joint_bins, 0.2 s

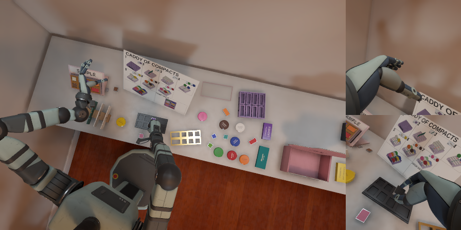R joints 117 -12 21 107 -6 27 5, 456 65 108, -13 36 -92, 95 31 -1, 12, tips 13 22 104, 13 55 105, 5 38 53, -9 36 47. L joints 156 40 -7 132 -15 73 13, 545 345 396, 93 -20 -31, -32 -86 -40, 81, tips 13 10 103, 18 -89 104, 3 -89 105, -11 -90 102. Torso joints 824. Base. Camera 456 -93 1239, 10 7 -99, 51 -86 -1

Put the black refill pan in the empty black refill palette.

116 119 139 118 166 132 131 0 128 129 128 128 127 127 128 128 128 128 128 128 126 125 127 128 125 129 129 255 128 128 128 128 128 128 128 128 128 128 128 128 129 128 128 128
